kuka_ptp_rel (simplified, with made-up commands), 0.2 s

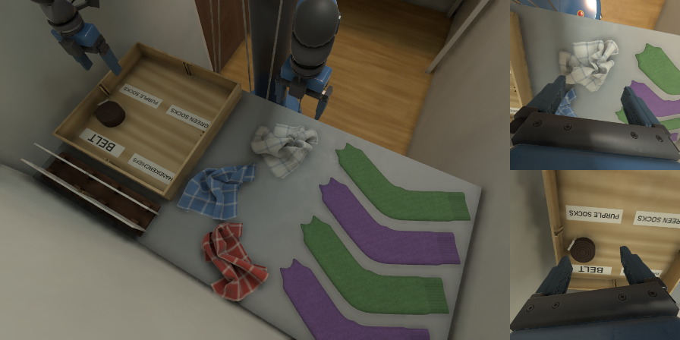R joints 8 -3 117 0 -113 -25, 404 -264 196, 2 -1 -100, -28 96 -1, 81. L joints 20 -23 136 0 -113 -20, 269 283 205, 0 0 -100, 0 100 0, 94. Torso joints 783. Base. Camera 647 398 731, -31 -22 -93, -49 87 -4

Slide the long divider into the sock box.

R: PTP_REL {A1 -2.19, A2 2.62, A3 -2.75, A4 0.20, A5 0.58, A6 -4.31}
R: GRIP(77.4)
L: PTP_REL {A1 0.34, A2 0.22, A3 -0.27, A4 0.07, A5 -0.03, A6 -0.31}
